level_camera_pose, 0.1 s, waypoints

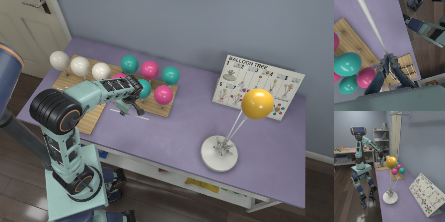R -159 1008 554, -22 97 13, -49 1 -87, 5. Base. Camera 1225, 4 87 49, 100 -5 0
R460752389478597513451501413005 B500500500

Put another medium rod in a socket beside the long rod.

R468751386485599509450500414000
